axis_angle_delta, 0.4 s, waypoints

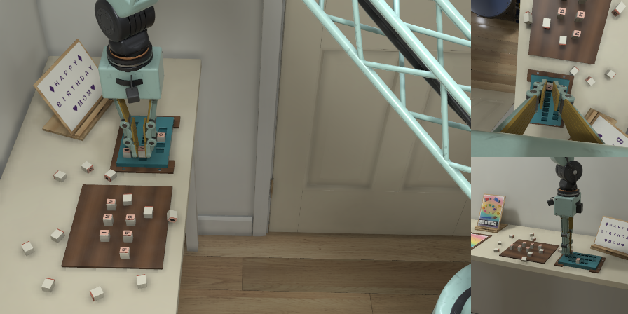R 626 -607 57, 0 0 -100, 100 1 0, 17. Base. Camera 406 424 1035, 1 -71 -70, -100 -2 1

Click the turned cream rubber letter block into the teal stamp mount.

position: 0.0 0.0 -0.4; gripper: 1.0
base: 0.0 0.0 0.0
